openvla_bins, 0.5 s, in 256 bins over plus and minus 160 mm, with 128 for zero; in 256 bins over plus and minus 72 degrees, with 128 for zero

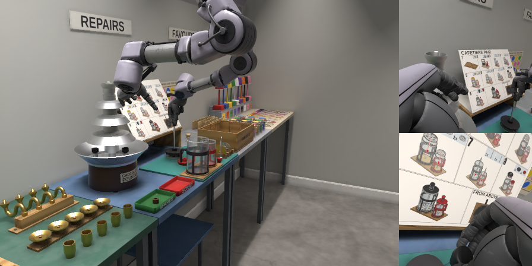R -127 -59 1611, -1 98 22, -45 -20 87, 19, tips 15 30 124, 22 63 125, 5 63 125, -12 42 56, -28 39 51. L -190 -111 1125, 37 52 77, 68 41 -60, 96, tips 15 11 123, 26 -103 125, 5 -104 125, -16 -104 122, -40 -101 104. Base. Camera 513, 1 -97 -23

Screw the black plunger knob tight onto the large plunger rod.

128 128 128 127 228 151 10 128 128 128 128 128 128 128 128 128 128 128 128 128 128 128 128 128 128 128 128 128 255 128 128 128 128 128 128 128 128 128 128 128 128 128 128 128 128 128 128
